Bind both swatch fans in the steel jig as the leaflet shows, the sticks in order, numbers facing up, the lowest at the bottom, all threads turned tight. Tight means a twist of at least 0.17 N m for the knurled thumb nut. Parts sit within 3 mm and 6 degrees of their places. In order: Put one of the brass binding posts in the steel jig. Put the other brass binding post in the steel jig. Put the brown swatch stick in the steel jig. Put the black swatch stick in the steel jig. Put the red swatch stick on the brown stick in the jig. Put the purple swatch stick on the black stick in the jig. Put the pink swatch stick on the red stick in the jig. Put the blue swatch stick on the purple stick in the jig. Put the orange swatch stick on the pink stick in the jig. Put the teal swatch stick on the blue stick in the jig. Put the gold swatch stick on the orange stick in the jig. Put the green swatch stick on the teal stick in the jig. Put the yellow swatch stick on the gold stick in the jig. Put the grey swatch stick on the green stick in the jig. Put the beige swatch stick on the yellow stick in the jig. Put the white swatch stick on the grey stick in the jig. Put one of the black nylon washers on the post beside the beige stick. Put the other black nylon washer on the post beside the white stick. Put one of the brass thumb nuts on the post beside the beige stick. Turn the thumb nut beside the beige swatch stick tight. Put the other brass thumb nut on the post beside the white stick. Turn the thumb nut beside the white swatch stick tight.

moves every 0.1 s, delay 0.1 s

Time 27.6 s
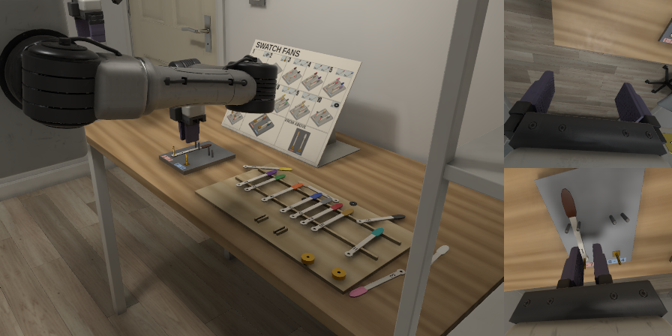C527 R460623536500600499563500422018e502566467 L383564582500600500563500423094e303519565

R546501464499503501500
R551501459498504501500
R554500457498504501500
R555500456498504501500
R555500456498504502500
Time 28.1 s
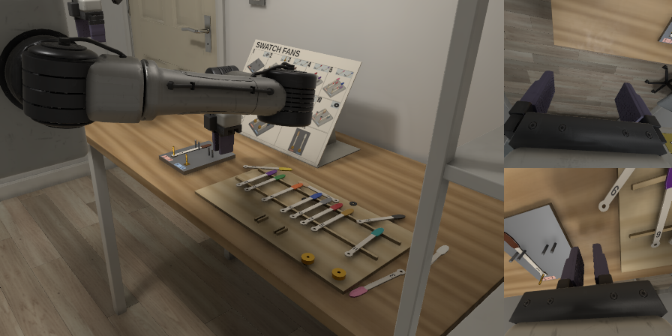C527 R487623515498600497558499418018e519564442 L383564582500600500563500423094e303519565

R555500456498504502500
R555500457498504501500
R555500457498504501500
R555500456498504501500
R555500456498503501500
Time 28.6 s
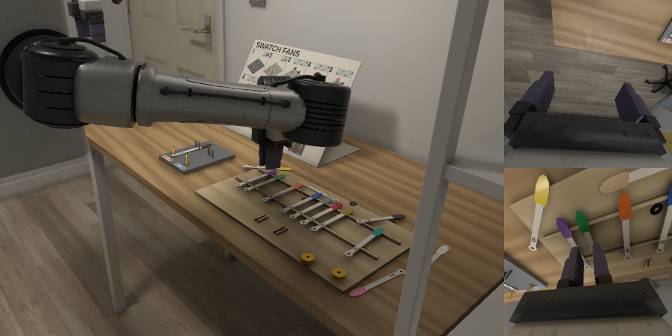C527 R517623493495600495552498414018e526561415 L383564582500600500563500423094e303519565

R555500456498503501500
R555500456499504501500
R555500456499504501500
R554501457498504502500e499495477
R553501458498504501500e499494482
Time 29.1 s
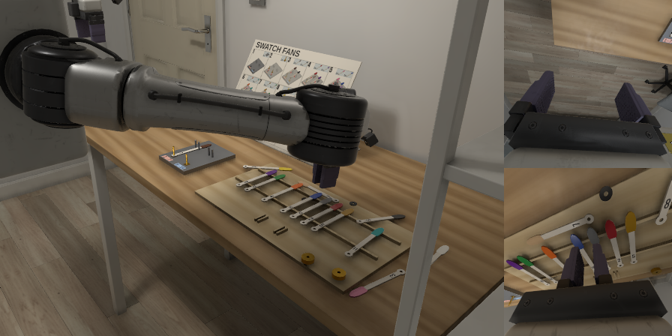C527 R546623470491599492546497411018e527559398 L383564582500600500563500423094e303519565

R548503463499504501500
R540510468499503501500
R529515476
R519516485499501500500
R510511493
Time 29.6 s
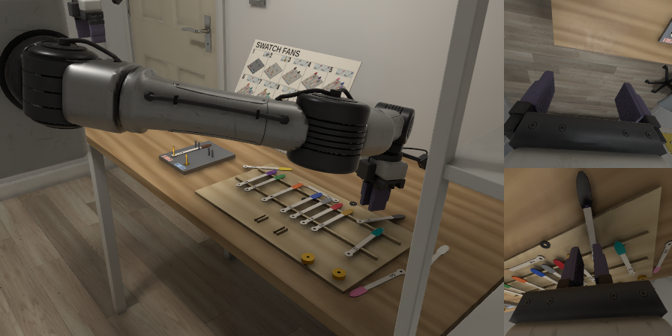C527 R565627456489599491542497409018e526560394 L383564582500600500563500423094e303519565

R503506498
hold
R500500500
hold
R500501500
R499503501
R499507501
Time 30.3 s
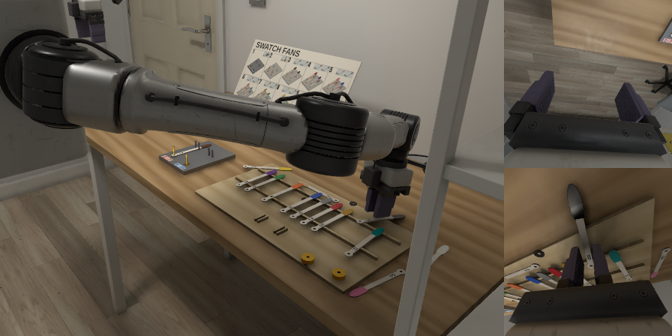C527 R567630455489599491542496409018e526562395 L383564582500600500563500423094e303519565

R499510500
R499509499
R499506499
R499503500500500499482
hold
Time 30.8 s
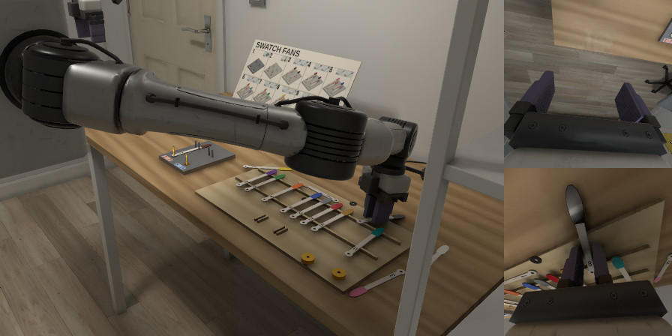C527 R566634455489599491542496409018e526563395 L383564582500600500563500423094e303519565

hold
hold
hold
hold
R500497500
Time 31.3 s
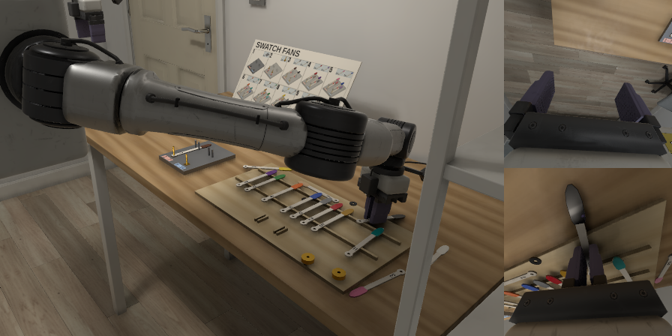C527 R566634455490599491542496409009e526563395 L383564582500600500563500423094e303519565

R500490500
R498481502
R494473505
R485474511501499500500
R475482519501498500500
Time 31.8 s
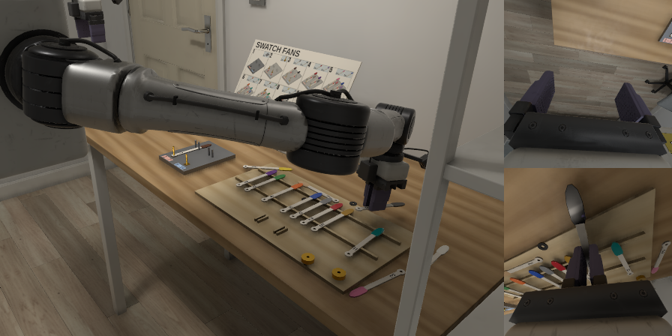C527 R563624457490599491542496409009e526559393 L383564582500600500563500423094e303519565

R464492527501497499500
R455497535501496499500
R448500539501496499500e502498516
R445500542502496499500
R445500542502496499500
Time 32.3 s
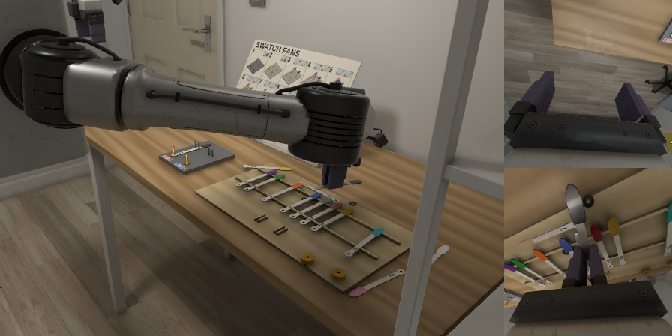C527 R539622474493600493548497412009e527558399 L383564582500600500563500423094e303519565

R445501542501496499500
R444500542501495499500
R444500542502495499500
R445500542502496499500
R445500542502496499500
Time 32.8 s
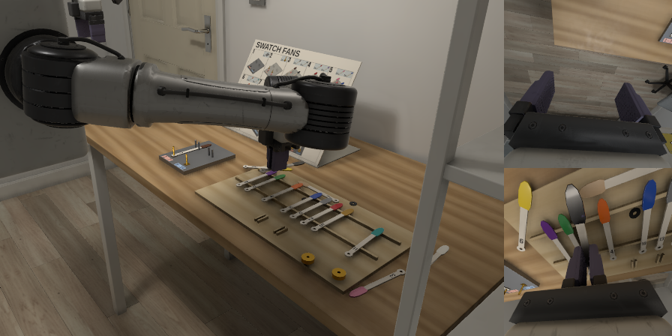C527 R509622496496600495555498416009e526561419 L383564582500600500563500423094e303519565

R444500542502496499500e489504551
R444500542502496499500e486502552
R446500541502495499500
R447500541502495499500
R451500537502496499500
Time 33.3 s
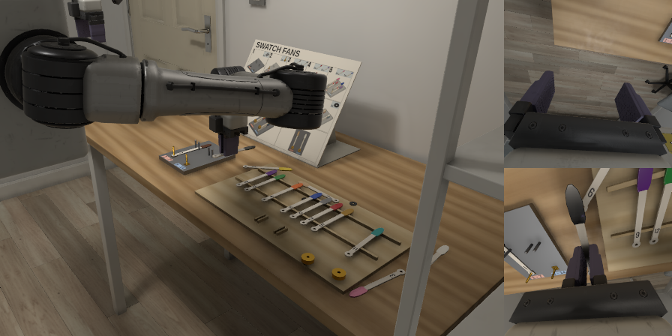C527 R479622517499600498561499421009e517563446 L383564582500600500563500423094e303519565

R459499531502497499500
R470499522
R481500514501499500500
R490500508501499500500
hold
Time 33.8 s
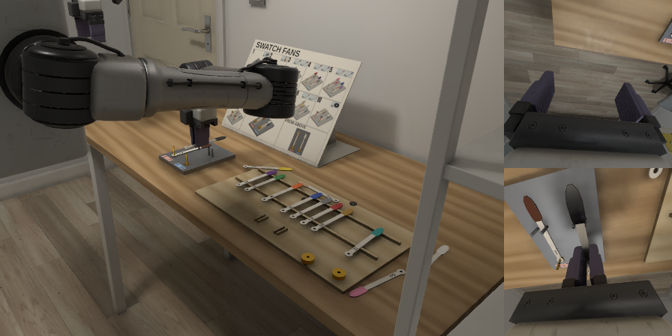C527 R464622528500600500564500423009e508565460 L383564582500600500563500423094e303519565

hold
hold
R499504500
R498508500500499500500
R498509500
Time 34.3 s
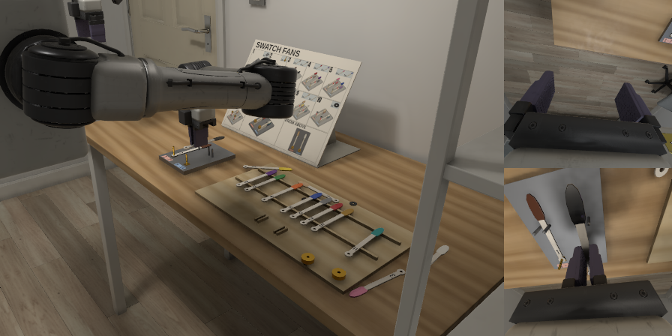C527 R464623528500600500565500424009e508565460 L383564582500600500563500423094e303519565

R500508500
R501508500
R500508500
R500510500
R500514500
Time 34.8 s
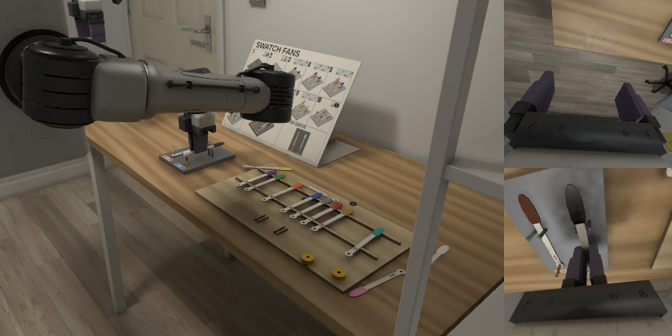C527 R464628528500600500565500424009e507568460 L383564582500600500563500423094e303519565

R500516500
R499515500
R500509500
R500504500
hold
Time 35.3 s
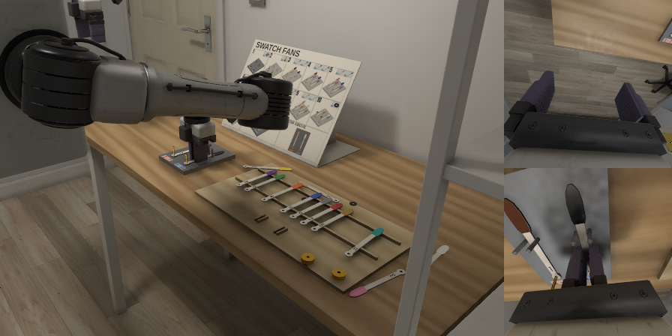C527 R464634528500600500565500424009e506571460 L383564582500600500563500423094e303519565

hold
R500501500499500500510
R500501500499500500509
R500501500500500500500
hold
hold
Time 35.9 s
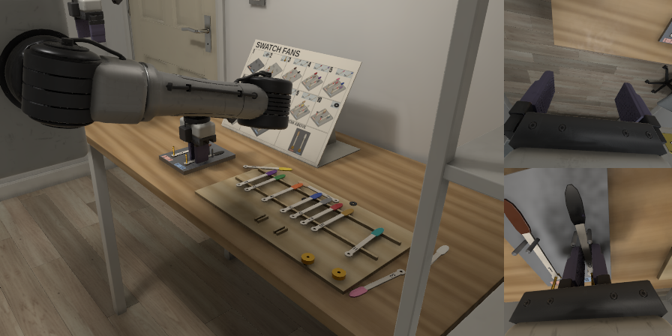C527 R464634528500600500565500424019e506571460 L383564582500600500563500423094e303519565

hold
R500497500
R500491500
R500483500
R500475500
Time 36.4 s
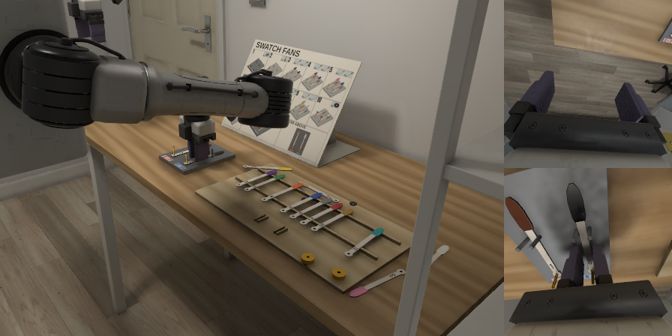C527 R464630528500600500565500424018e507569460 L383564582500600500563500423094e303519565

R502476498
R505485494
R512495487
R520499479
R529500470
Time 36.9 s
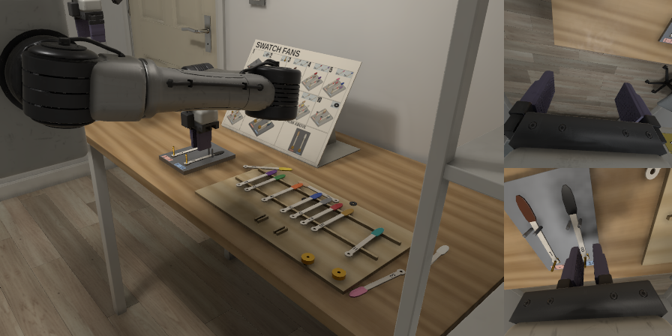C527 R468623523500600500565500424018e512565455 L383564582500600500563500423094e303519565

R537500462
R541500457
R543500454
R543500454
R544501454
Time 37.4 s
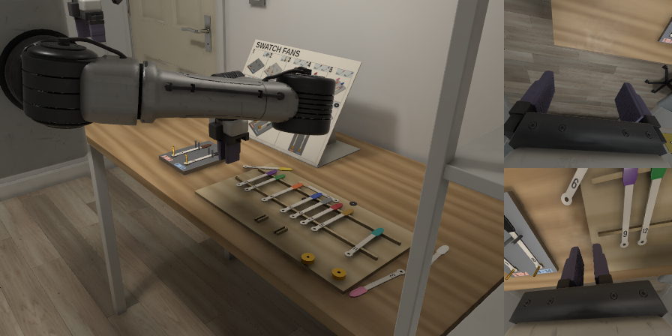C527 R488623504500600500565500424018e522563434 L383564582500600500563500423094e303519565

R544501454
R543500454
R543500453
R544500453
R543500454
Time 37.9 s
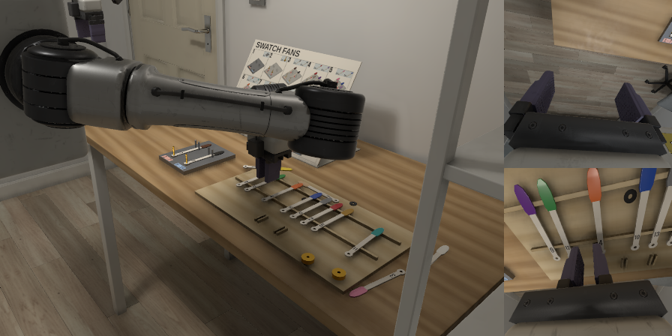C527 R512623479500600500565500424018e527560404 L383564582500600500563500423094e303519565

R543500456e494491455
R538503460e493493463
R532508466e493498471
R523512475e495501483
R515513484
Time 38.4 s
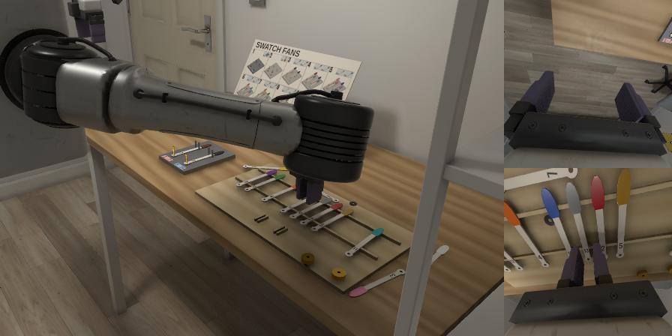C527 R533626458500600500565500424018e524557380 L383564582500600500563500423094e303519565

R508510492
R503505497
hold
hold
R501502500
R501505501
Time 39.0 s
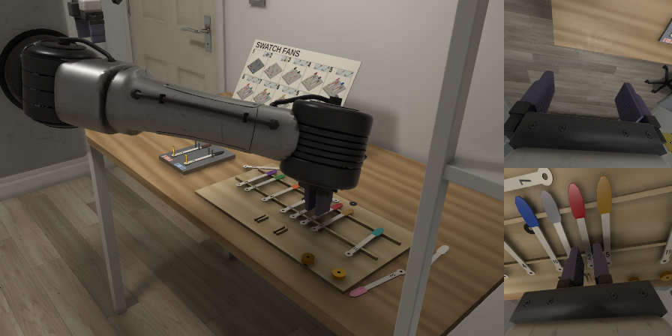C527 R535629456500600500565500424018e524558379 L383564582500600500563500423094e303519565

R500509501
R499510500
R499509500
R500505500500500500482
hold
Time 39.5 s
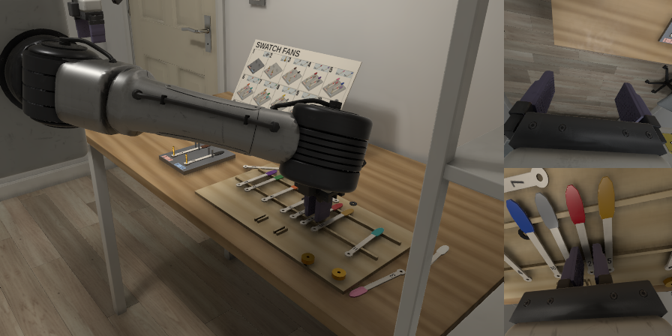C527 R535633456500600500565500424018e524560380 L383564582500600500563500423094e303519565

hold
hold
hold
hold
R500499500
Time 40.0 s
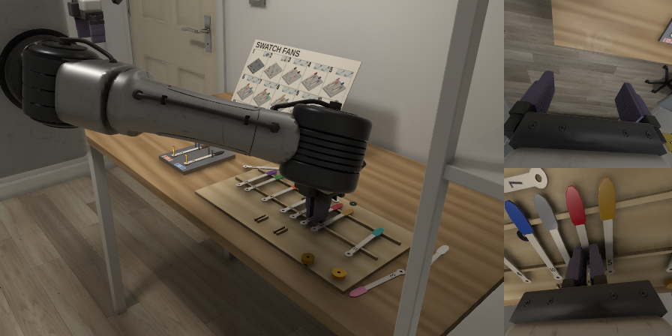C527 R535633456500600500565500424009e524560380 L383564582500600500563500423094e303519565

R500494500
R499487501
R496478504
R492473509
R485479517
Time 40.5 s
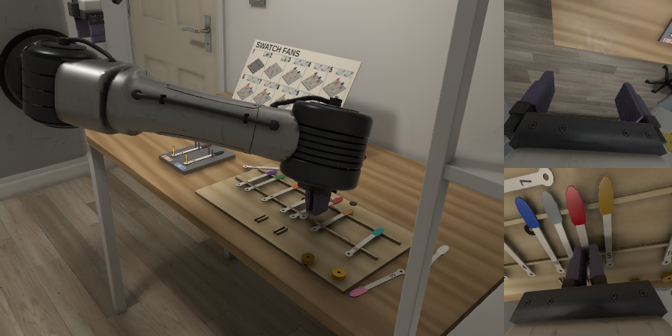C527 R534626457500600500565500424009e524557379 L383564582500600500563500423094e303519565

R476489526
R467496536
R461499543e508504542
R457500547e507503550
R456500548
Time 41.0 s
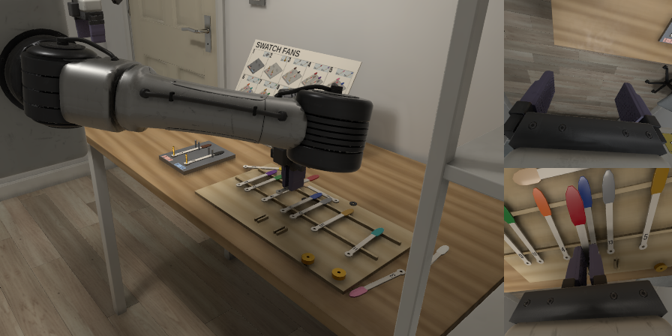C527 R518622474500600500565500424009e527558398 L383564582500600500563500423094e303519565

R456500548500499501500
R456500548
R456500548
R455500548
R456500547
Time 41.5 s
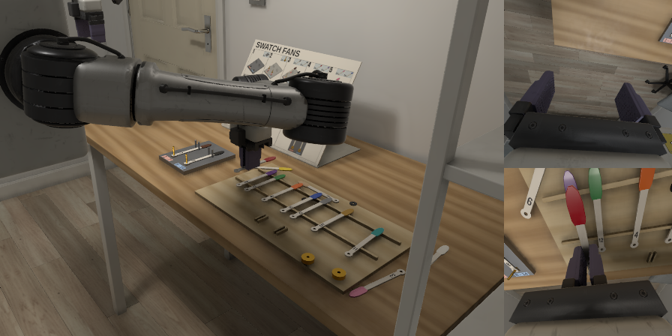C527 R494622499500600499565500424009e524562428 L383564582500600500563500423094e303519565

R455500548
R456500548501499500500
R456500548
R457499547
R458499545
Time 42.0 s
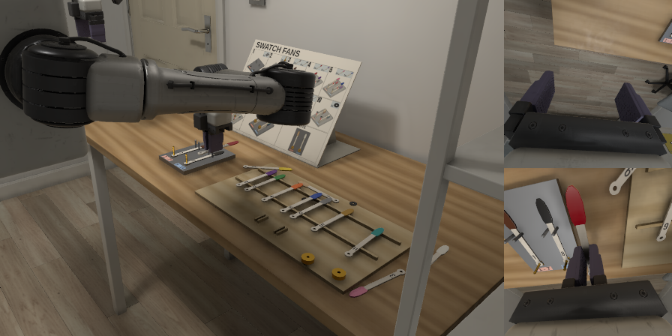C527 R470622524500600500566500425009e510565457 L383564582500600500563500423094e303519565

R464500538
R471501531
R482500521
R489500512
R496500505
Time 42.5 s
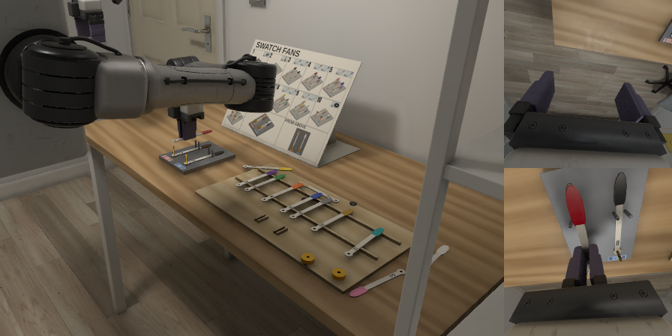C527 R454622540499600500566500425009e497565472 L383564582500600500563500423094e303519565

hold
hold
hold
R500504500500501499500
R501508500
R500509500500501500500
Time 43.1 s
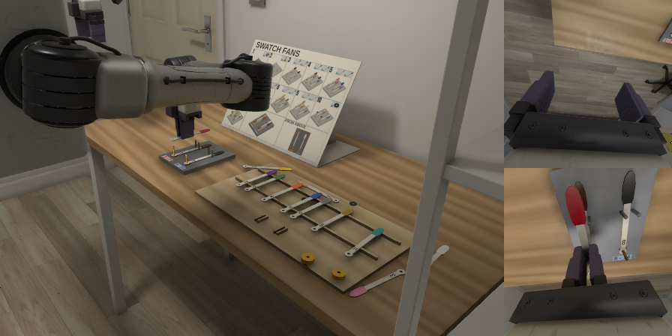C527 R453623541500600500565500424009e497566472 L383564582500600500563500423094e303519565

R501508500
R501508500
R500507500
R500510500
R500513500
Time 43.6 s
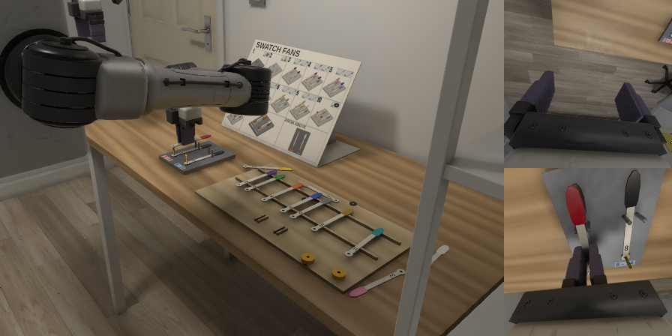C527 R454627541500600500565500424009e496569472 L383564582500600500563500423094e303519565

R500515500
R500513500
R500508500
hold
hold
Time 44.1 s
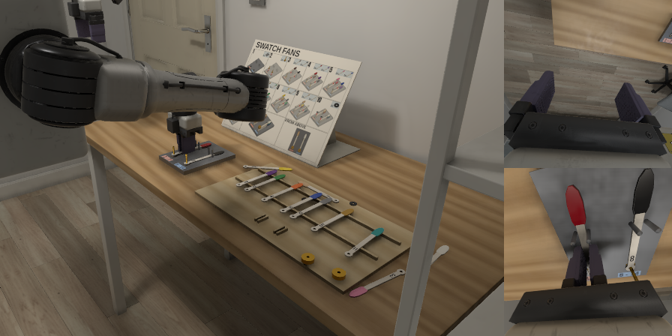C527 R454633541500600500565500424009e495571472 L383564582500600500563500423094e303519565

R500501500500500500510
R500501500500500500509
hold
hold
hold
